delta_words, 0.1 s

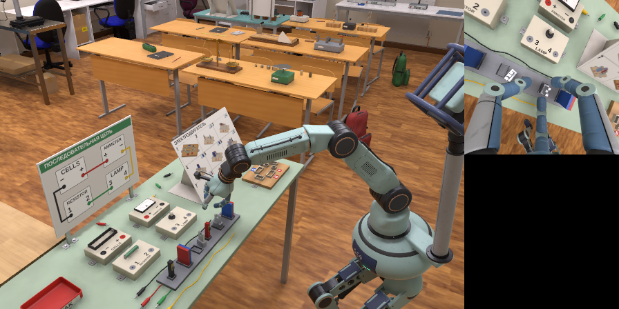R -75 893 1178, -39 89 24, 52 0 85, 37, tips 0 -27 147, 23 13 147, -23 13 147. Base. Camera 1054, 0 51 86, 100 -1 0

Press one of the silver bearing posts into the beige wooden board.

R left 2 down 10 near 22 tipnear 1 cw 2 tipright 1 open 3t500499500i501501500m499501500 B500500500
